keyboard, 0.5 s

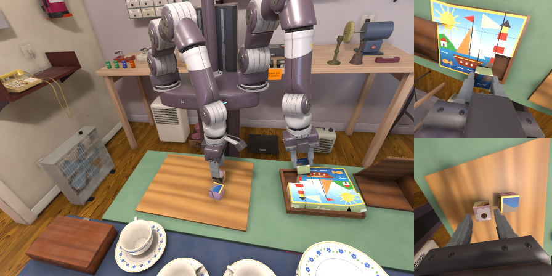R -9 525 527, 0 100 0, -33 0 -94, 49. L 274 504 513, 23 97 -4, -96 23 13, 38. Base. Camera 1357, -5 59 80, 100 9 0

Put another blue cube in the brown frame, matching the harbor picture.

R> a1 f17 L> f25 s2 x10
